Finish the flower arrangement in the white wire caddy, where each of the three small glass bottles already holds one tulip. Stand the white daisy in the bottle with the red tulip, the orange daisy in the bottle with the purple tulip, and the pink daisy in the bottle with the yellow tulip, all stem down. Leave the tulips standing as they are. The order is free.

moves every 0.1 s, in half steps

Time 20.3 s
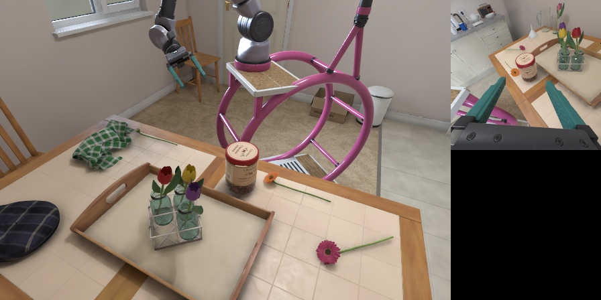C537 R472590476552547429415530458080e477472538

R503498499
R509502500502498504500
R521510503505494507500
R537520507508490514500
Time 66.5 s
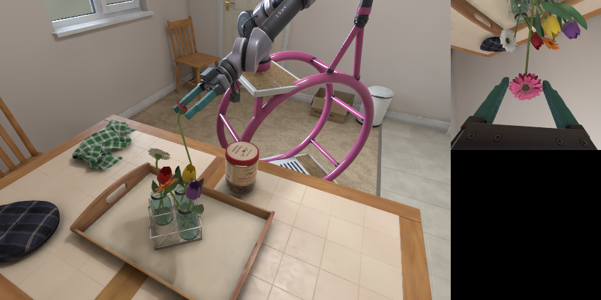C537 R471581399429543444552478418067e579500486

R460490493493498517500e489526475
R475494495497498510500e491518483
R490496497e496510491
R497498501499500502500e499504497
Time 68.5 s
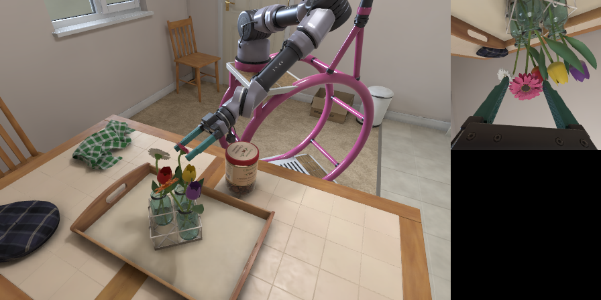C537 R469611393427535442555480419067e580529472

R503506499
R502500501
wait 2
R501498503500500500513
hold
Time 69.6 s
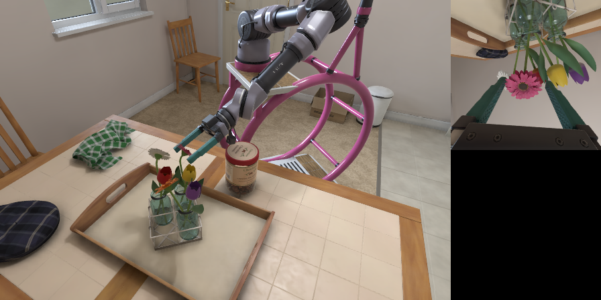C537 R469612393427535441555480419080e580530471

hold
R506492506
R514486512
R523478520
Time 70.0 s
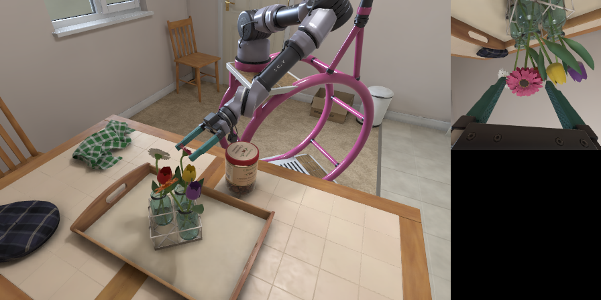C537 R471610395427535441555480419080e582529472

R534472526
R545460535
R550448542
R552438546
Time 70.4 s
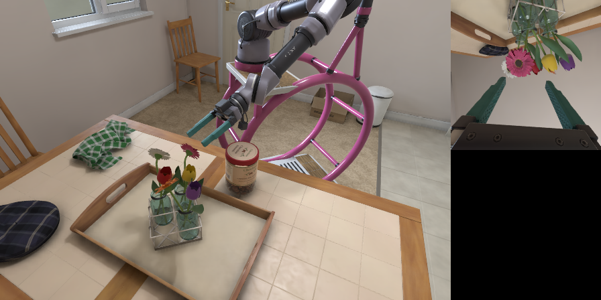C537 R479603401427535441556480419080e590521480

R553434544
R547436538
R539442533
R527456525
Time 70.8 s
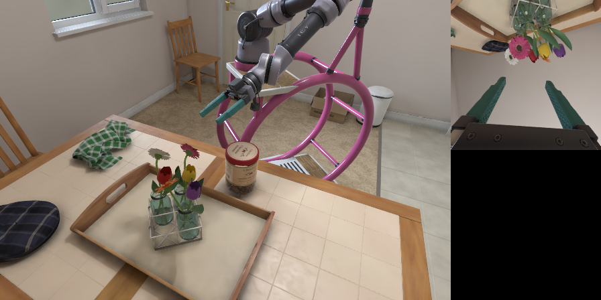C537 R489589410427535441555480419080e599510492

R521466516
R511482509e507488516
hold
R499498502
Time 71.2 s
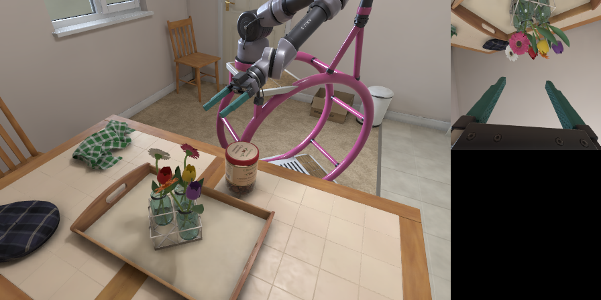C537 R491586411427535441555480419080e601507496

hold
hold
hold
hold
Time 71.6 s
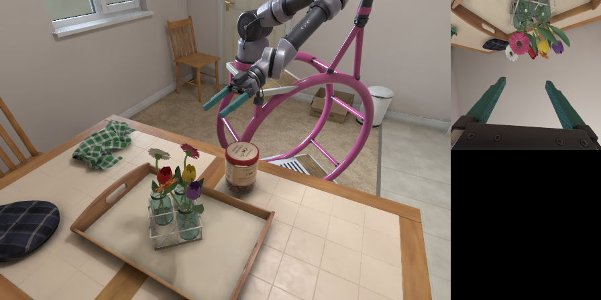C537 R491586411427535441555480419080e601507496

hold
hold
hold
hold
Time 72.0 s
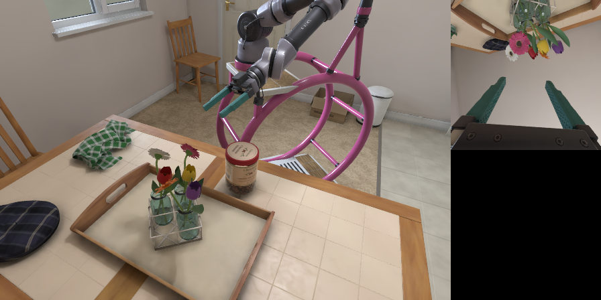C537 R491586411427535441555480419080e601507496

done
